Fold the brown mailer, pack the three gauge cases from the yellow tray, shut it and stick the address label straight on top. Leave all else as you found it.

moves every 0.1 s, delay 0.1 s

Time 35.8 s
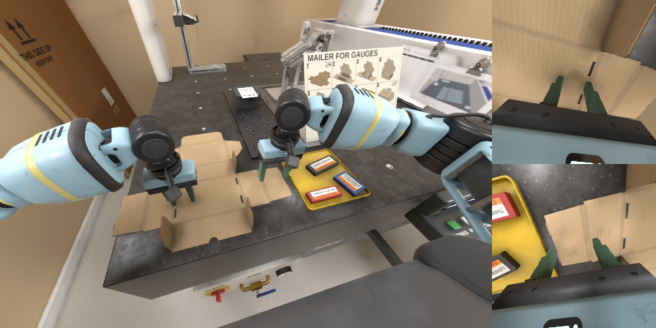C545 R521597330492600497404492472068e599548309 L456603312499600500404499473040e395549267 E486546

R505507499500501499500
R509514498500502499500
R506515498500502500500
R500510499
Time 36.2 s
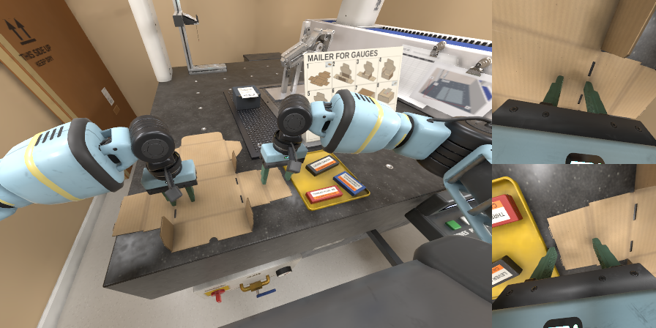C545 R523601329493600498404493474068e600549308 L456603312499600500404499473040e395549266 E486546

R494505499
R490501498
R490501498
R491500499
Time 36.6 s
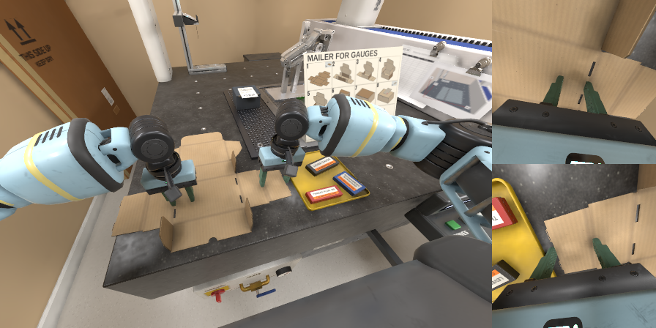C545 R521602328494600498404494474069e600550308 L456603312499600500404499473040e394549266 E486546

R492499499
R493497499
R494495499
R494493499
